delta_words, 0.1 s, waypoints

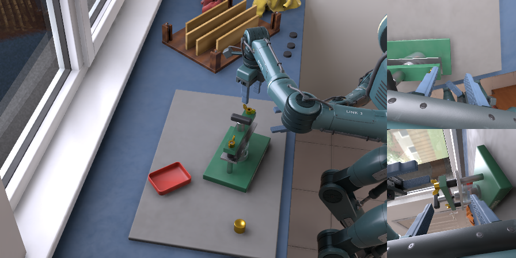R 267 1179 1284, -97 0 -23, 0 100 1, 74. L 187 1115 1331, 1 100 1, 63 -1 78, 52. Base. Camera 1305, 1 69 72, 100 -1 0

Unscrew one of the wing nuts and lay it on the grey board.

R right 0 tipaway 0 L left 6 up 2 near 41 tipaway 0 B500500500
